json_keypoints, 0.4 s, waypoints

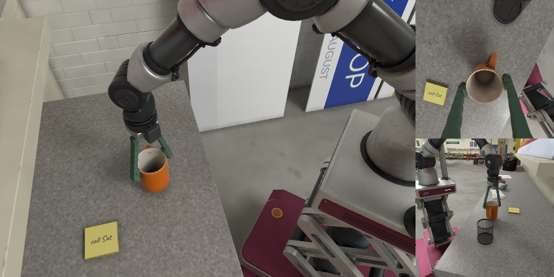R 544 278 871, 0 0 -100, -25 -97 0, 86. Camera 193 591 1516, 33 -55 -77, -86 -52 0
{"arm": {"points": [543.8, 278.5, 990.9, 557.3, 329.5, 870.8, 530.8, 227.0, 870.9]}}

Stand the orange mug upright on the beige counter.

{"arm": {"points": [543.1, 278.5, 988.8, 556.0, 324.8, 868.7, 531.9, 231.6, 868.8]}}
